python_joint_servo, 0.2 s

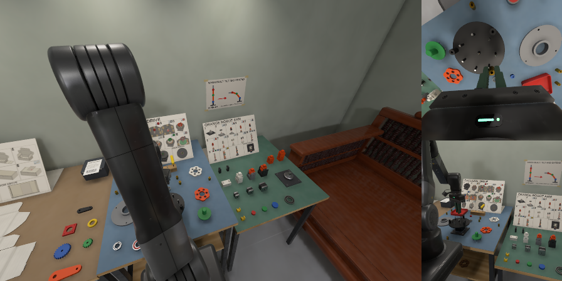R joints -15 27 112 0 40 34, 415 30 137, 0 0 -100, 32 95 0, 13. Torso joints 482. Base. Camera -87 -29 740, 77 -27 -58, -33 -94 0
arm.servo_j([-0.266, 0.478, 1.955, 0.007, 0.707, 0.589])
arm.gripper.move(0.013)
torso.move(0.482)
base.move(0.000, 0.000, 0.000)

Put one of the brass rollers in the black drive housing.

arm.servo_j([-0.234, 0.507, 1.954, 0.000, 0.681, 0.584])
arm.gripper.move(0.000)
